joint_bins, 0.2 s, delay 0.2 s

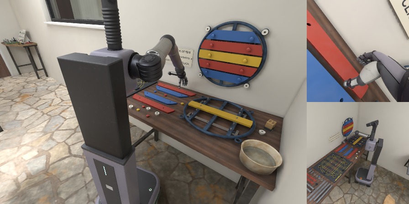R joints 108 -5 -10 70 27 -4 -10, 647 -182 61, -1 0 -100, 98 -19 -1, 68, tips 13 -1 105, 18 79 105, 3 79 105, -11 80 102. Torso joints 833. Base. Camera -509 -429 594, 79 35 -51, 40 -92 0

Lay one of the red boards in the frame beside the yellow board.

122 123 119 122 130 124 137 215 128 128 128 128 128 128 128 128 128 128 128 128 128 128 128 128
